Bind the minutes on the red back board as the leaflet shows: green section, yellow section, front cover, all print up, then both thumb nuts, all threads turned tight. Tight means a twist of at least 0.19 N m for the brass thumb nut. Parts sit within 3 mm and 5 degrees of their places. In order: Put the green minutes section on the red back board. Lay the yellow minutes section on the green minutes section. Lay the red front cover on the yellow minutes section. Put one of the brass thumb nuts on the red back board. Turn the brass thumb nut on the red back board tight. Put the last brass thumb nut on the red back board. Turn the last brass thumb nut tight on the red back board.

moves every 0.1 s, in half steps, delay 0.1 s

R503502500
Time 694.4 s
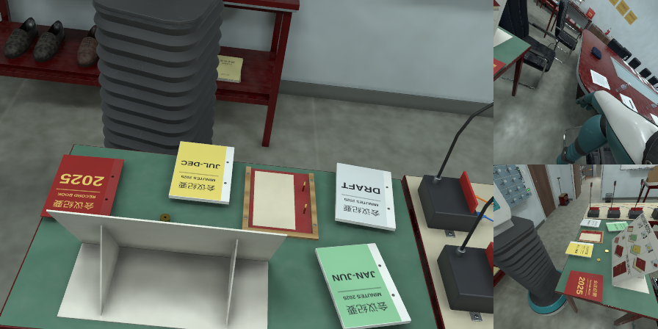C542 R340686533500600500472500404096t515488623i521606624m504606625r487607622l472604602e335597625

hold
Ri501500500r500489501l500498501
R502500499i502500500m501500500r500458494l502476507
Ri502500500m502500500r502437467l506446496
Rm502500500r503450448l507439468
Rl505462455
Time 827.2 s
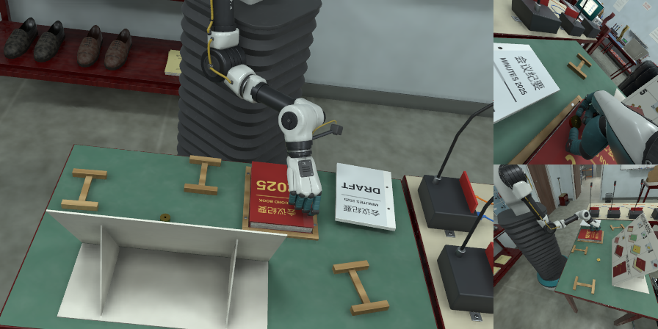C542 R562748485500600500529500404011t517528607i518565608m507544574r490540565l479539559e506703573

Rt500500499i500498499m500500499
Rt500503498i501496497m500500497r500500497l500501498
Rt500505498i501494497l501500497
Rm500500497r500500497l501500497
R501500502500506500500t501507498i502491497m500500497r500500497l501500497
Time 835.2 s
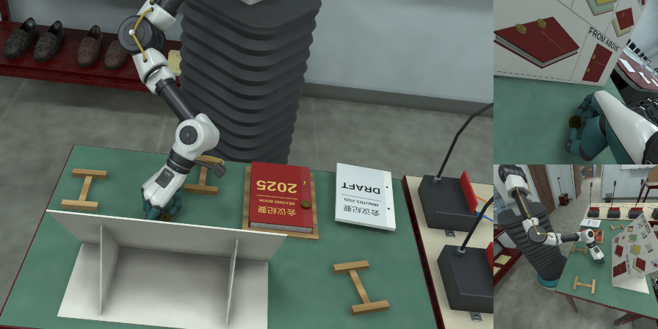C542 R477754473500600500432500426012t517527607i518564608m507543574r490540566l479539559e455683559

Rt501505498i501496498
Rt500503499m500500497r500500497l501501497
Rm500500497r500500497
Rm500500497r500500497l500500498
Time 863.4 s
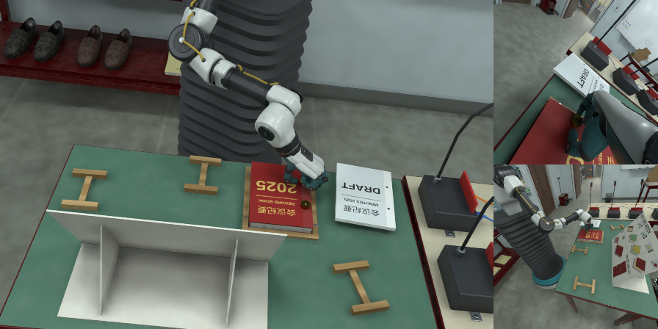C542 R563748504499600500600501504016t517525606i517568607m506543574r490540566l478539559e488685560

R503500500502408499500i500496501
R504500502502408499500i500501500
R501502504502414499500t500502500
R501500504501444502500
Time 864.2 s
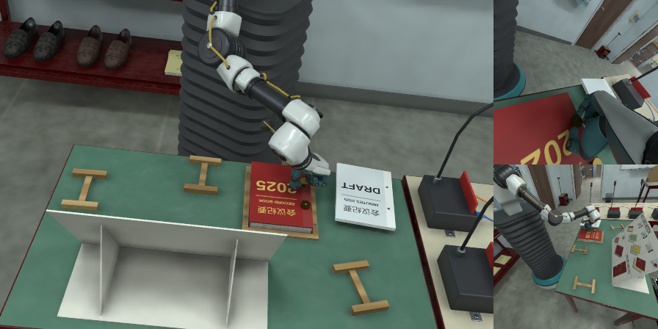C542 R563748505499600500590501543010t517530606i518566607m506544572r490540564l479539558e499684555

R497500500500592500500t501504498i501494498m500500497r500500497l501500497
R497500500499588498500m500500497r500500497
R498500501499586498500m500500497r500500497l500500498
R498500501499586498500t500504499m500500497r500500497l500500498
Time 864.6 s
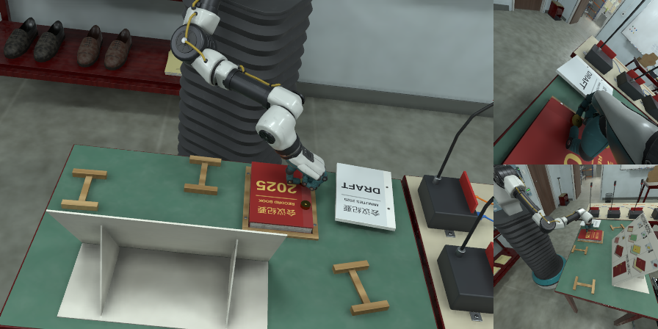C542 R563748505499600501598501482009t518530605i518565607m506544569r490540561l479540555e485687563

R498500501499586498500m500500497l500500498
R498500501497588500500m500500497r500501497l500501498
R498500501497592500500m500500497l500501498
R497500503497596500500
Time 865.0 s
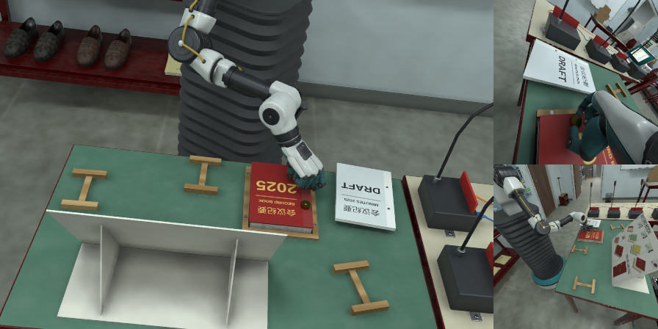C542 R563748505500600501570501428009t518530606i518565607m506544565r490541557l479540552e486694575

R497500503498604501500m500501498r500501499l500501499
R498500501498610501500
R500500503498616501500
R500500503498618501500r499501499
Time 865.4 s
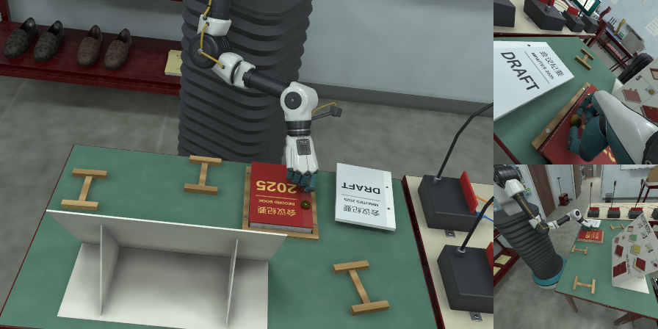C542 R562748505501600501500501400010t517530606i518564607m506545563r490541557l478541551e503702585

R503500503498618501500
R504500502498618501500t502507498i501495499r500502499
R504500502501618502500
R504500502501616502500t502505498i500496499r500501500
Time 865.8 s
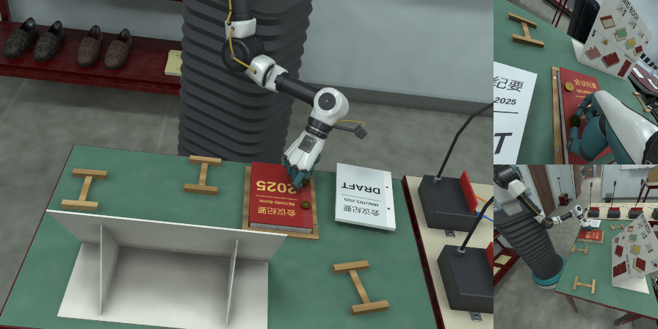C542 R562748506501600500426501433009t517530607i519563607m506545563r490543556l478541551e525699582

R503500500501600502500t501502499i500499499r500499500
R502500499501580502500t500499500i500501500
R499498498501548502500t499497500i500503500
R499500498t500495501i500504500
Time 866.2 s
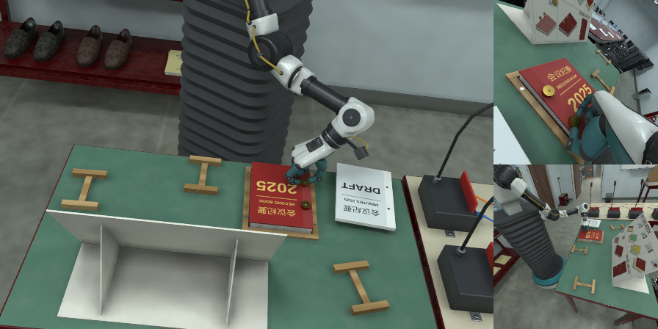C542 R563747506500600500401500483012t516528607i518565607m506545563r490542556l478541551e539690573

R499502498500504500500
Rt501498499
Rt500500499
R500500500502486499500
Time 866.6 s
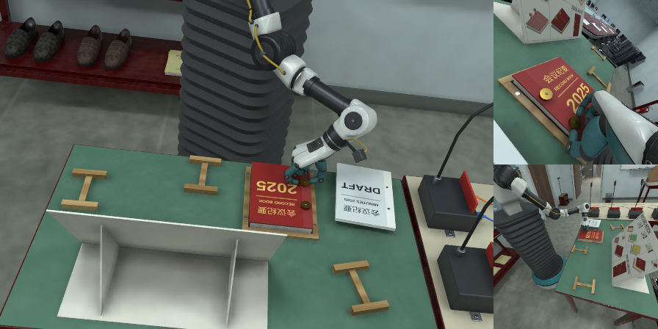C542 R563747506500600500401500485017t516525606i518568607m506545563r490542556l478541551e539690573

R498500501502460499500
R498502501500432500500i499500500m500499504r499500503l500500502
R498502501499406498500m500499505
R497502500499390498500i499501500m500499506r500500503l500499503
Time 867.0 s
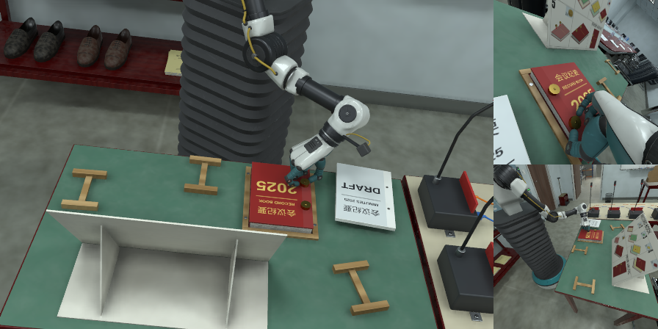C542 R563747506500600500417501445016t516525606i517568607m506544566r490542558l478541553e530697580

R496500498499384498500t501500500m500500506r500500504l501498505
R497500497499382498500m500500505
R500500497499382498500m500500504r500498505l501499504
R502502499499382498500
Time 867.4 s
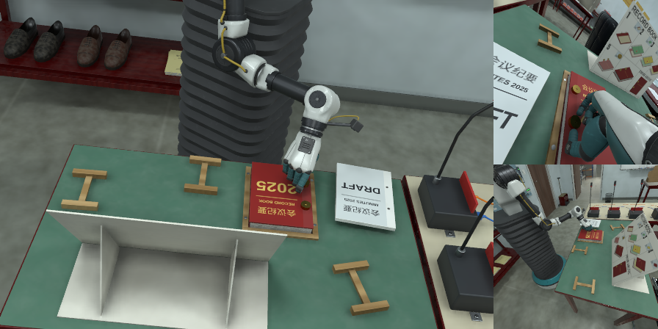C542 R562747505500600501484501401016t517525606i517569607m506543573r490541563l479539558e508702585

R503500497499382498500r500499503l500500502
R503500497499386498500m500500501
R504500499500392497500
R504500499502400499500i500500501
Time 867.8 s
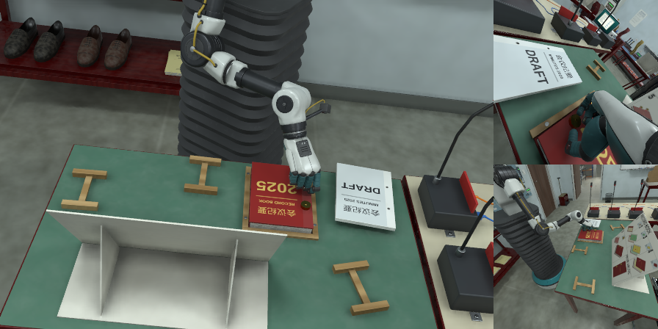C542 R563748504499600500560500420016t517525606i517569607m506543574r490540566l478539560e488696577

R504500499502408499500
R504500499503414497500
R503502500503418497500
R503502500502416499500
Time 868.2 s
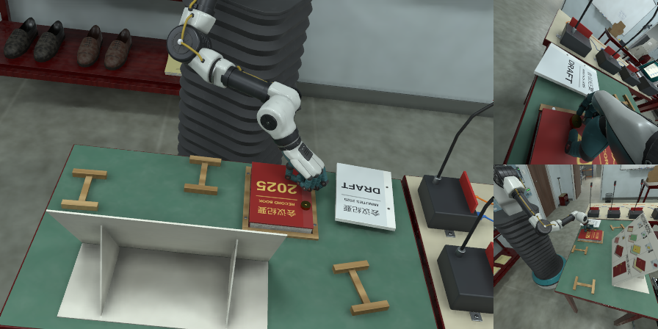C542 R563747504499600500596501471016t517525606i517569608m506543574r490540566l478539560e484688565

R503502500502418499500
R503500500503414500500t501505500i501495500
R504500502503408500500
R504500502500404500500i500495500
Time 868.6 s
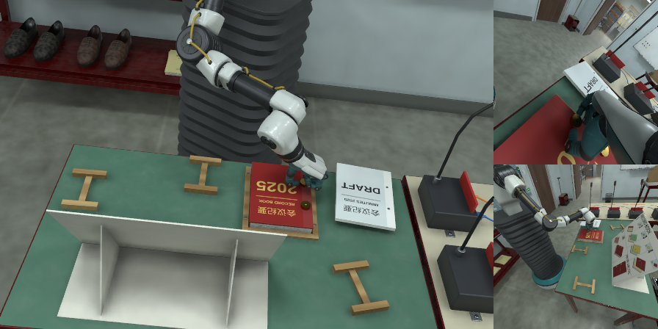C542 R564747504499600500595501531011t517528606i518566608m506543574r490540566l478539560e496684556

R503502503500412500500t500502500i500501500
R501500504500432500500t499499499i500498499
R498500504500484500500t500501498i501496498m500500498r500500498l501500498
R498500501500536500500t500503498i501494498m500500497r500500497
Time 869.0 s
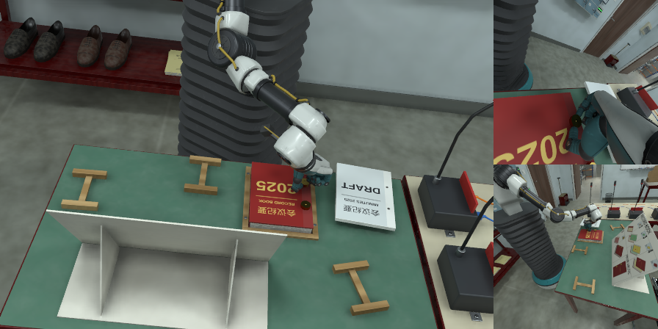C542 R564747504500600500574500568011t517528606i518565607m506543574r490540565l478539559e511682552

R494500500498574501500t500503499i500496499m500500497l501500497
R497500500500592500500m500500497r500500497
R497500500500596500500t501503499i501495498m500500497r500500497l501500497
R497500500500592500500m500500497
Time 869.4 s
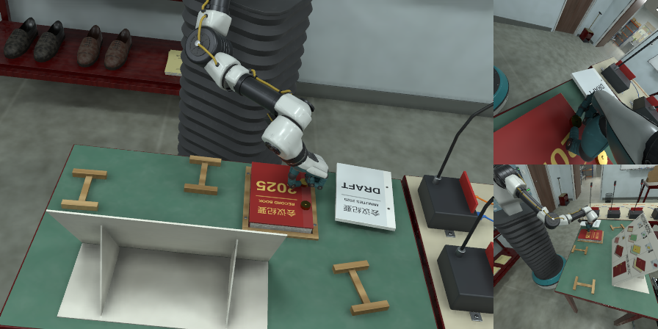C542 R563748504499600501599501516010t517529606i518565607m506543570r490540561l479539556e492685558

R498500501499586498500t501505499i501493498m500500497r500500497l500500498
R498500501497584497500m500500497l500500498
R500500503497584497500i501493498m500500497r500501497l500501498
R500500503499586498500t500505498m500500497l500501498
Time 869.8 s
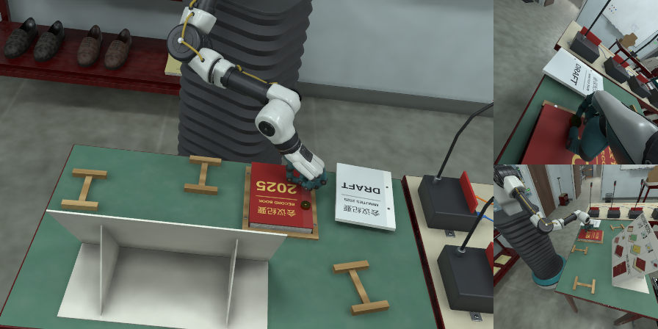C542 R563747504500600501591501458009t518529606i518564608m506543566r490540558l479540553e484689567

R500500503500590500500m500501498
R500500503498594501500
R500500503498602501500m500501499r500501499l500501499
R500500503498610501500
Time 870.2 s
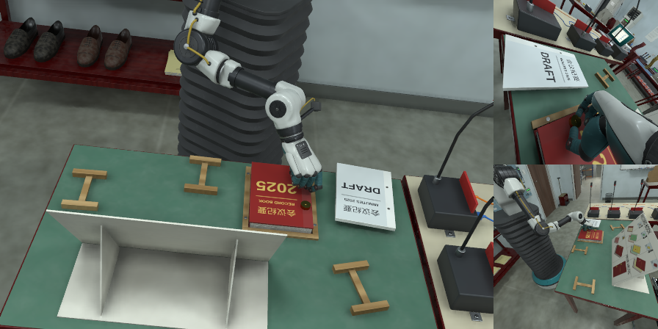C542 R562747504500600501545501411010t517529606i518564608m506544564r490541557l478541552e491698580

R500502503498616501500
R501502502498618501500r499501499
R503500503498618501500
R503500503501618502500
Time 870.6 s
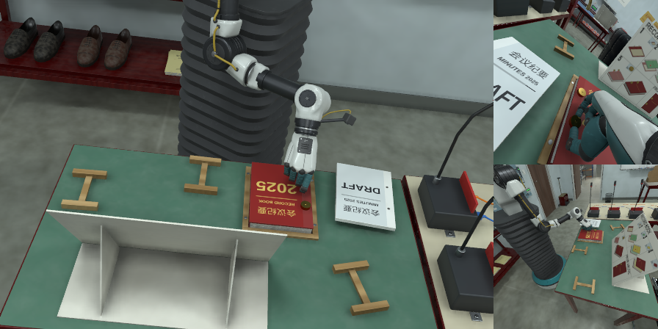C542 R562747505501600500466500406010t517529606i518563608m506545563r490542556l478541551e513702585

R503500503501618502500
R504500502501618502500r500501500
R503500500501606502500t501503499i500497499
R501500502501588502500t501500500i500501500r500499500
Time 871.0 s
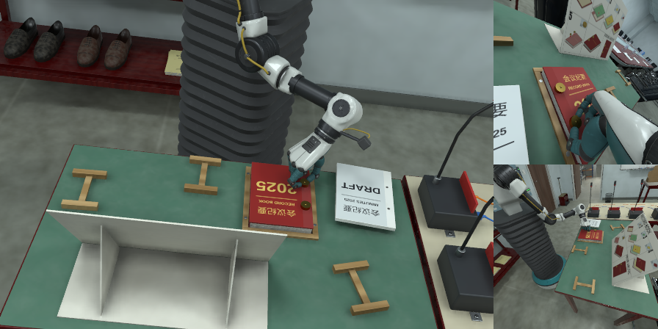C542 R563747506501600499409501459010t516529606i518564608m506545563r490543556l478541551e533694577

R501500502501560502500t501497500i500502500r500499500
Rt500495500i500504500
R498500501i500504500
hold
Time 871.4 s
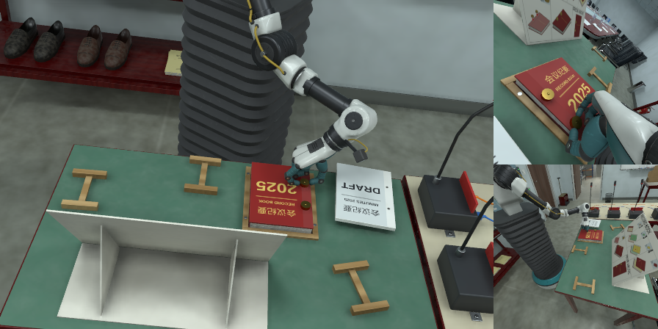C542 R563747505500600499401500485016t516525607i518567608m506545563r490542556l478541551e539690573

Rm500500501r500500501l500500501
R501502502500494500500i499501500m500499505r500500503l500500503
R500502500500470500500m500500506r500499504l500499503
R498502501500442500500t501501500m500500506r500499507l501498505
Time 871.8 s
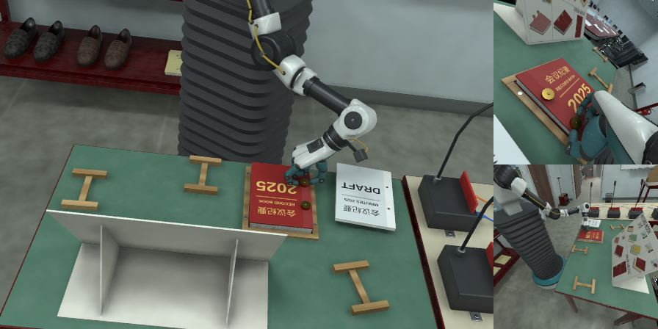C542 R563747505500600499403500477017t516524607i517569608m506544567r490542559l478541554e538691574

R497502503500412500500m500500505r500499505
R497502503500392500500r500499503l501499503
R497502500500384500500r500500501
R497502497500382500500r500500501
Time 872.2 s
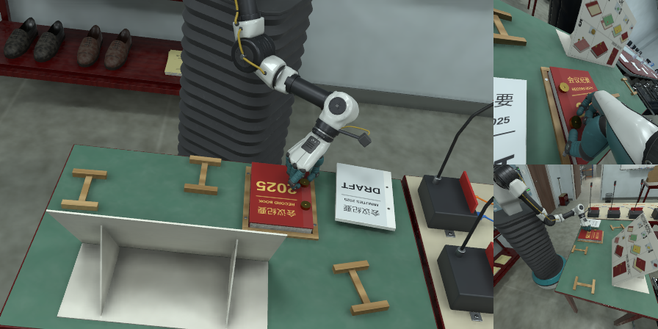C542 R562747505500600500441500419017t517525607i517569608m506544572r490540564l479539558e521700583

R499502498499384498500l500500501
R500502500499382498500
R502500499500382497500
R503500500502384499500
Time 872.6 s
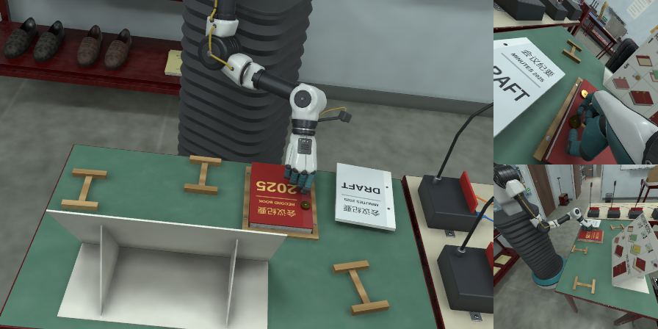C542 R562747505499600500519500402016t517525607i517569608m506544572r490540565l478539558e498701583

R503502500500390497500
R503502500500398497500
R503502500502406499500
R503500500502412499500
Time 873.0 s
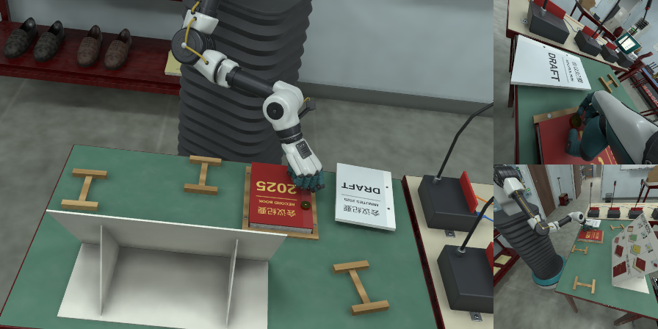C542 R563747504499600500580501440016t517525607i517569608m506544572r490540565l478539559e484693572

R503502500502414499500
R503502500502416499500
R503502500503416500500
R503500500503416500500t501505500i501495500m500500502r500500502l501500501
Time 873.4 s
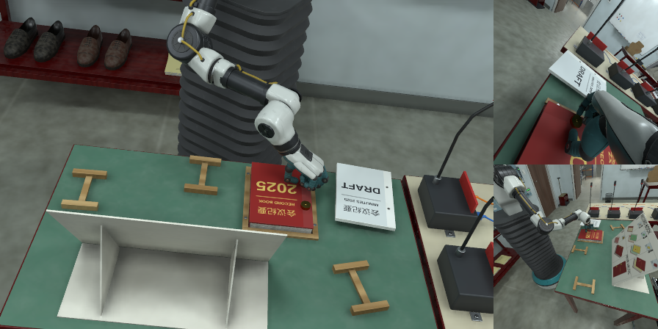C542 R563747504499600499600501496016t517525607i517569607m506544572r490540565l478539559e486686561

R504502502502410499500
R504502502502404499500r500500501
R503500503502410499500t500502500i500501500
R501500504500422500500t499498499i500499500
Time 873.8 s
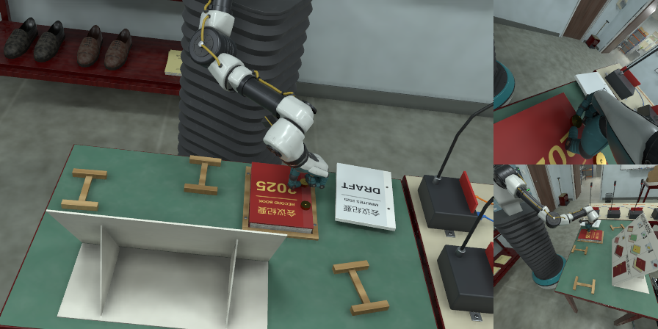C542 R564748504500600500583500556011t518529607i518566608m506544574r490540566l479539559e504683553

R501500504500466500500t499500498i500496498m500500498r500500498l500500499
R501500502500522503500t499503498i501493498m500500497r500500497l500500497
R496502498500568503500t500505498m500500497r500500497
R496500498498588501500t501506498i501494498m500500497r500500497l501500497
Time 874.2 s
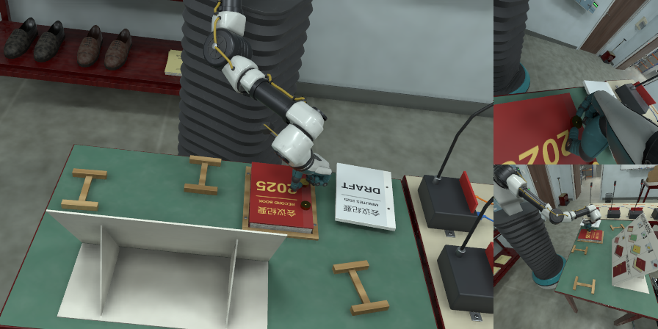C542 R564748504499600500585501552011t517529606i518565607m506544571r490540563l479539557e503683554

R494500500499594498500m500500497r500500497
R496500501499592498500i501493498m500500497r500500497l501501498
R496500501499588498500t501504499i501493498m500500497r500500497l500500498
R498500501499586498500m500500497l500500498
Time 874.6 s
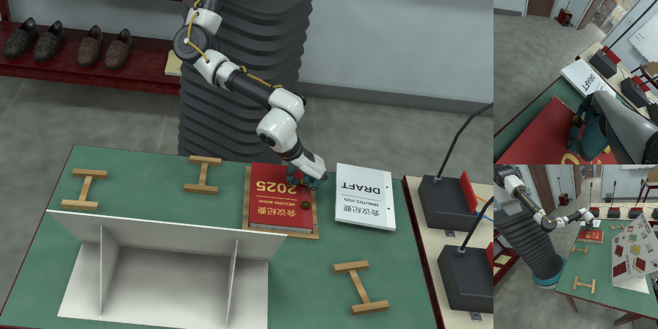C542 R563747504499600501600501491010t517530606i518565608m506544568r490540560l479540554e486686561

R498500501499584498500m500500497r500501497l500500498
R497500503499584498500i501493497m500500497l500501498
R497500503497590500500
R497502503498594501500m500501498r500501499l500501499
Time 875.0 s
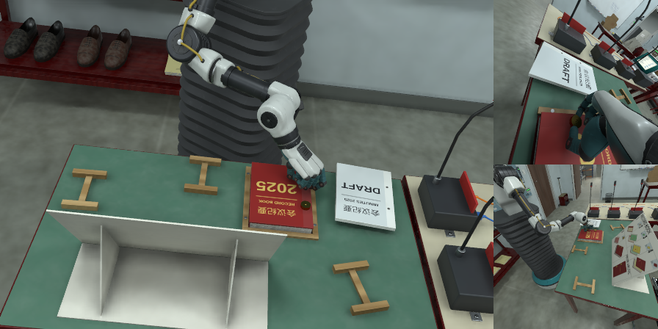C542 R563747504500600501577501436010t518530606i518565608m506544564r490541557l479540552e485693572

R497502503498602501500l500501499
R497500505498608501500
R497500505498616501500r499501499l500501499
R498500504498618501500
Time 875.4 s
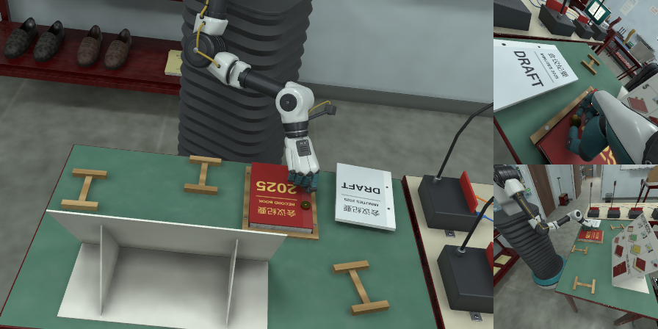C542 R562748505501600501513501401010t518529606i518564607m506545563r490542557l478541551e499701584

R500500506498620501500
R501500504498618501500
R503500503498618501500
R503500503500616503500
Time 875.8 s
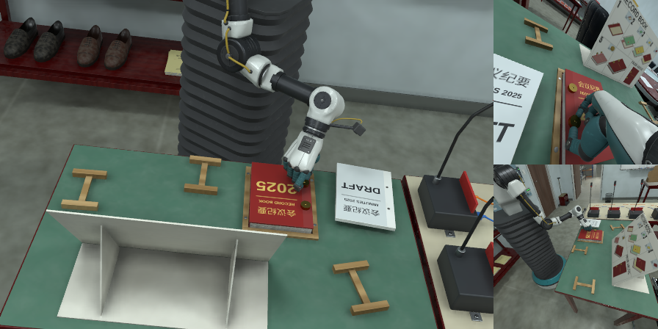C542 R562748506501600500435501424010t518529607i518563607m506545563r490542556l478542551e522700583

R503500503501610502500t500503499i500497499
R501500502500592500500t500501500i500499500
R500500500500566500500t500498500i500502500
R498500501501536502500t500496500i500504500
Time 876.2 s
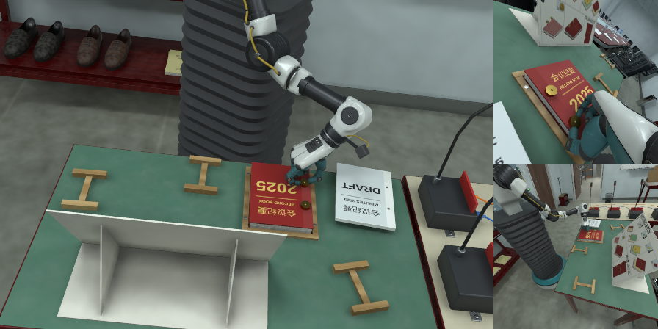C542 R563747506500600499402500480012t517528607i518564608m506545563r490542556l478542551e538691574

Rt501496501
Rt501497500
hold
R501500502499496498500
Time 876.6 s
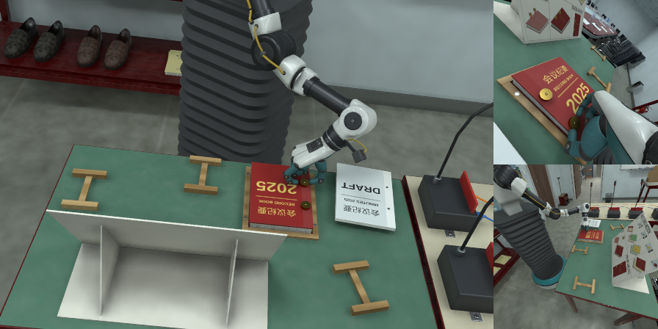C542 R563747506500600500401500485017t518524607i518568608m506545563r490542556l478542551e539690573

R501502502499476498500t499501499i499501500m500499505r500498503l500499501
R500502500500450500500m500498507r500498506l501498505
R498502501500420500500m500498508r500498506l500498504
R497500500500398500500i500501500m500500506r500500503l501499506
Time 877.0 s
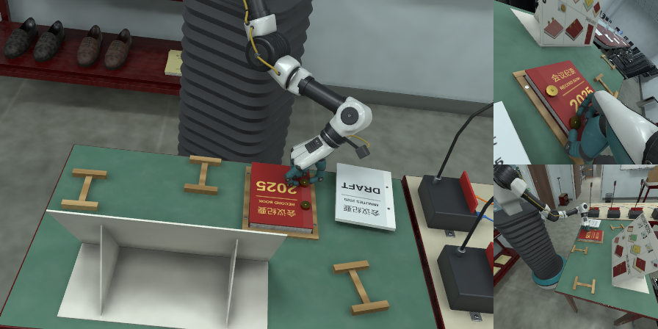C542 R563747505500600500411500454016t517525606i517568608m506543570r490540561l478540554e532695578

R496502501500386500500m500501504r500500502
R496500498499384498500r500500502l501500504
R499502498499384498500l500500502
R502502499499382498500r500500502
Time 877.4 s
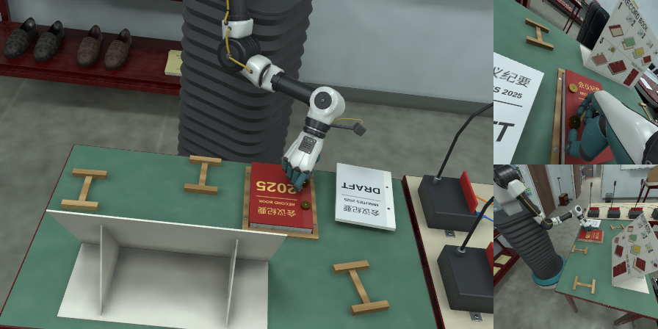C542 R562747505500600501472501404017t517525606i517569607m506544574r490540564l479539559e511702585

R502500499499382498500r500500502
R503500497500382497500
R504500499500388497500
R504500499500396497500m500500501
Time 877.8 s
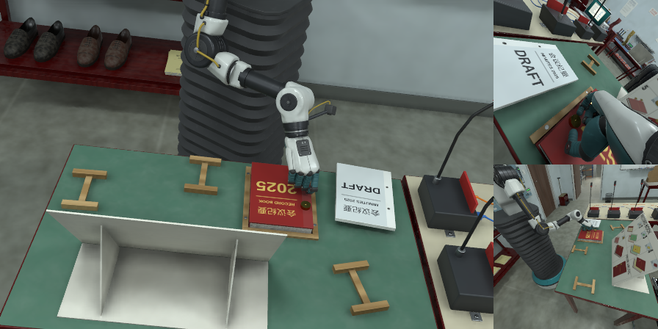C542 R562747504499600500551501414017t517525606i517569607m506544574r490540566l478539559e490698579

R503500500502404499500
R503500500502410499500
R503502500502414499500
R504502499502416499500
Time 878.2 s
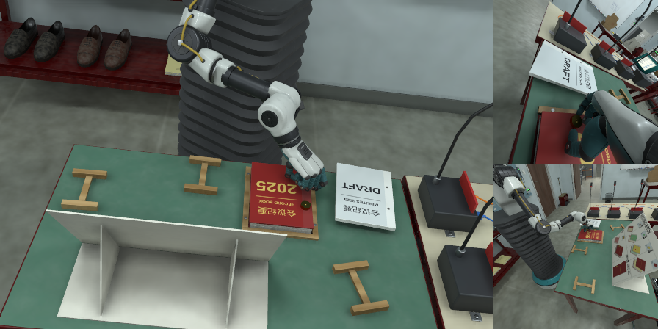C542 R563748504499600500593501462017t517525606i517569607m506544574r490540566l478539559e483689567

R504500499502416499500
R503500500503416500500t500503500i500497501
R504500502503412500500t500505500i500500501
R504500502503406500500
